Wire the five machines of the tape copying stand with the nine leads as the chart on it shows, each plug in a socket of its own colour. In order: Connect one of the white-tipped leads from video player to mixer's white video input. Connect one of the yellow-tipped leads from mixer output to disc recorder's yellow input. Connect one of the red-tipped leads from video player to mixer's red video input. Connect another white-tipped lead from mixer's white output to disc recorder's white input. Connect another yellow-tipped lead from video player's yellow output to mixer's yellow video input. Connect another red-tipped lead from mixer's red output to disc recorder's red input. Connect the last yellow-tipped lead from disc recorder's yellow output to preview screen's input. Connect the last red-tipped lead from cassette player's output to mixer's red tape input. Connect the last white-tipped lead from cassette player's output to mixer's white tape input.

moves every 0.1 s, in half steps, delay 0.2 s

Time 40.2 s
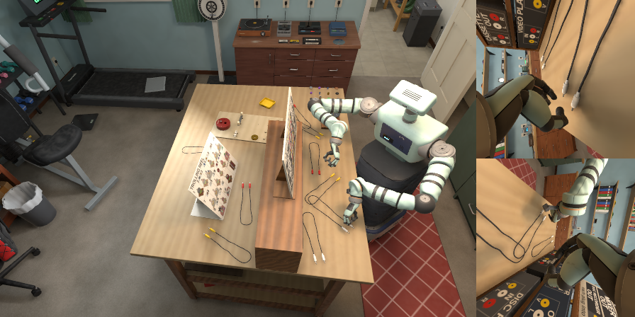C549 R605804497436574479532500405010t514523591i515555591m505537562e611782597 L630842425533582454582500558010t514477591i515445592m505463563e699788418

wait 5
L504500501
hold
hold
hold
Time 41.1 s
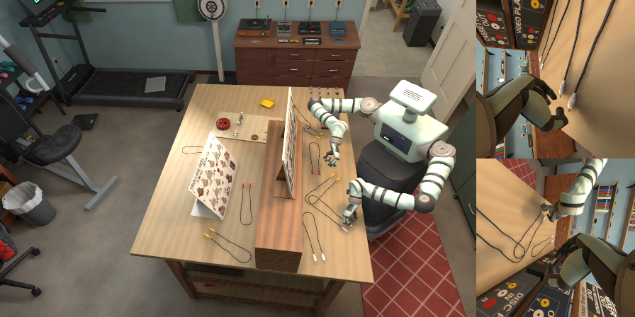C549 R605804497436574479532500405010t514523591i515555591m505537562e611782597 L630843426533582453582500557010t514477591i515445592m505463563e699788418

L504506501499498501500
L504514501499496501500
L504522501500494500500
L506528503500494500500
L506528503
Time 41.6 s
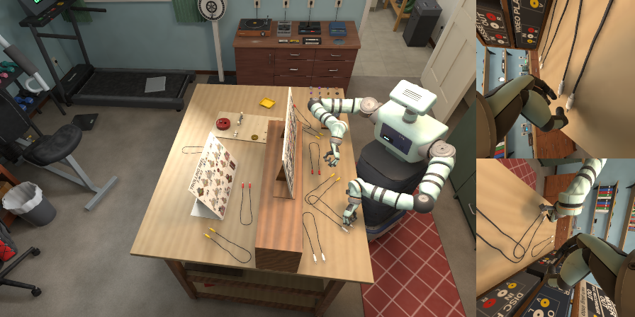C549 R605804497436574479532500405010t514523591i515555591m505537562e611782597 L630845426533582453581500559010t514477591i515445592m505463563e698789419

L506524500500498500500
L506518500
L504512501
hold
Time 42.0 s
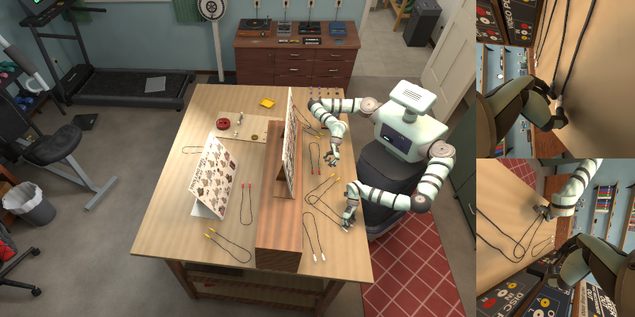C549 R605804497436574479532500405010t514523591i515555591m505537562e611782597 L630850426535582455579500561010t514477591i515445592m505463563e697792420

hold
hold
Lt501495500i501505500
hold
L506506500
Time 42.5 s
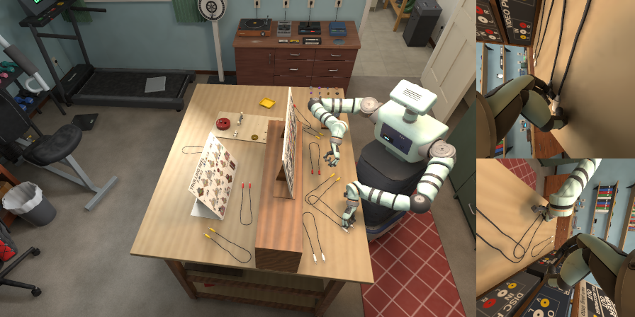C549 R605804497436574479532500405010t514523591i515555591m505537562e611782597 L630851426535582454579501561010t514477590i515445591m505463563e697793421

Li500504500
Li500504500
Li500502500
Lt501500499m500500499
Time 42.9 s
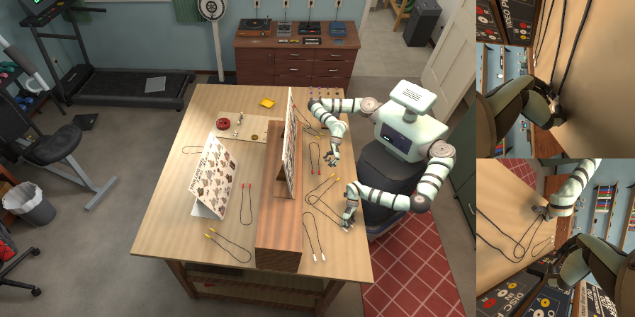C549 R605804497436574479532500405010t514523591i515555591m505537562e611782597 L630851426535582454579501561004t514472590i515449591m505464563e697793421

Lt501496497i501505497m500500497
Lt501493496i501508496
Lm500500497
Lt501493497i501509497m500500497
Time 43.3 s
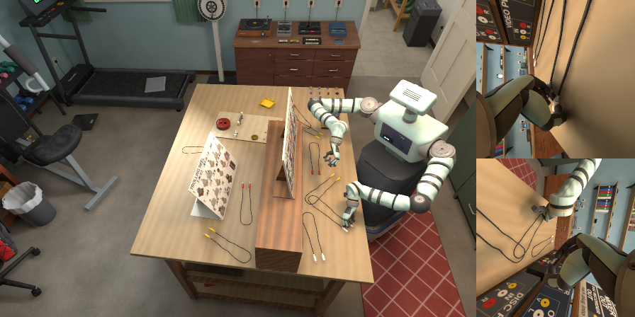C549 R605804497436574479532500405010t514523591i515555591m505537562e611782597 L630851426535582454579501561003t514472589i515450590m505464561e697793421

hold
Lt501492497m500500497
hold
hold
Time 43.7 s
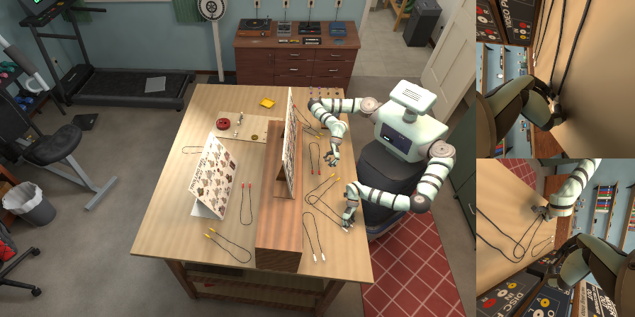C549 R605804497436574479532500405010t514523591i515555591m505537562e611782597 L630851426535582454579501561002t515471589i515450590m505463557e697793421

Li502509496m500500498e486522520
Le494546520
Le498562524
Lt501491496m500499498e498568527
Le498566533
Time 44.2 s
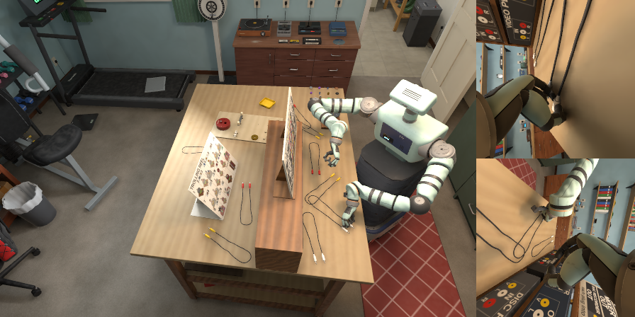C549 R605804497436574479532500405010t514523591i515555591m505537562e611782597 L630851426535582455579501561002t515471590i516451591m505463554e698797421

Le493550532
hold
hold
L506502500
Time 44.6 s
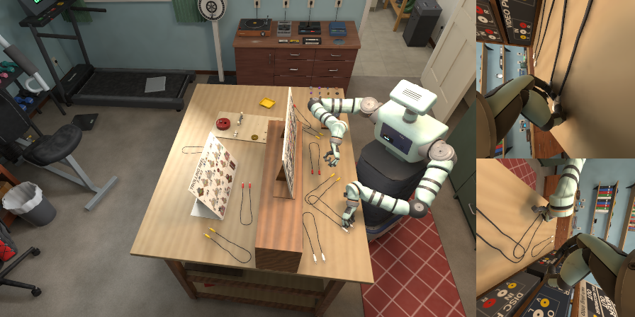C549 R605804497436574479532500405010t514523591i515555591m505537562e611782597 L630851426535582455579500561002t514471590i516451591m505462553e702810424

L506496500
L506480500500502500500
L506462500500506500500t501494498i500507497
L506448503500512500500t501497499i500504498
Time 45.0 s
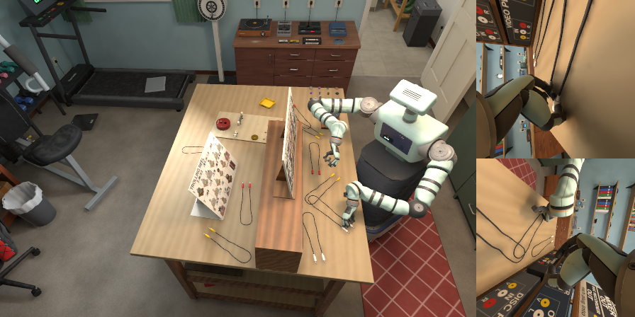C549 R605804497436574479532500405010t514523591i515555591m505537562e611782597 L630851426535582455579500561002t514471590i516451591m505462552e702811424

L503438506497520500500
L497436508496526499500
L493438513496528496500
L487444518494530497500
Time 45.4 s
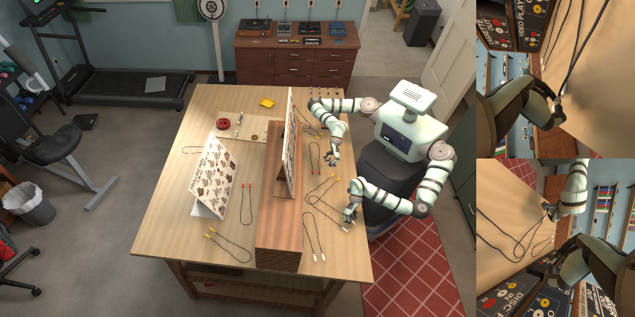C549 R605804497436574478532500405010t514523591i515555591m505537562e611782597 L630840427530581451585501553003t515472590i516451591m505462552e703806421

L484452524492534497500
L484454527490534496500
L484456527492534497500
L481458527490534498500
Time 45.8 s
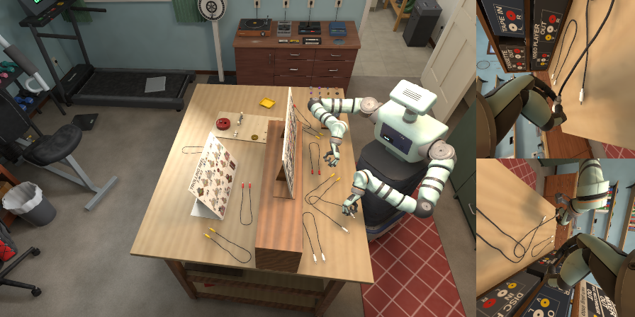C549 R605804497436574479532500405010t514523591i515555591m505537562e611782597 L626827430519578440595501531003t515472590i516451591m505462552e703800418

L481456527489532500500
L484456527490532498500
L484456527492534500500e476468510
L483456528490534501500
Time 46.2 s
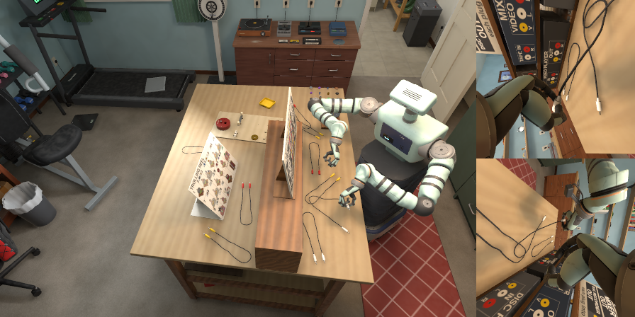C549 R605804497436574479532500405010t514523591i515555591m505537562e611782597 L620817436504572431600500506003t515472590i516451591m505462552e701794418

L483456525489534503500t500496498i500505498
L483456525490534504500i500504498
L484454527490534504500
L483450525487530504500t501494498i501505497
